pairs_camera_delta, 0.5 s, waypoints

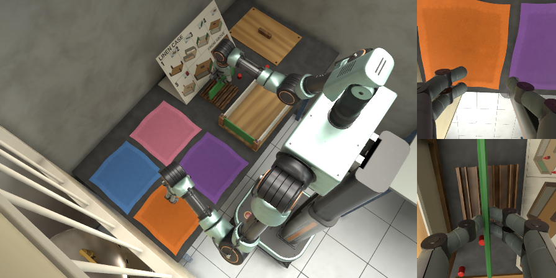R 60 -277 1646, -1 35 94, -79 -58 20, 2, tips 0 -10 145, 12 9 146, -12 9 146. L -115 208 1409, 2 38 92, 62 -73 28, 50, tips 0 34 145, 12 -33 147, -12 -33 146. Base. Camera 2368, -2 -38 -93

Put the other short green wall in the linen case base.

R: position x=+33 y=-16 z=-44 rotation rx=+0.7 ry=+3.3 rz=+9.9 grip=-2 thumb thumb_x=+0 thumb_y=+24 thumb_z=-14 index index_x=+0 index_y=-18 index_z=-9 middle middle_x=+0 middle_y=-18 middle_z=-9 | L: position x=+0 y=+0 z=+0 grip=+1 thumb thumb_x=+0 thumb_y=+0 thumb_z=+0 index index_x=+0 index_y=+0 index_z=+0 middle middle_x=+0 middle_y=+0 middle_z=+0 | base forward=+0 left=+0 turn_left=+0.0
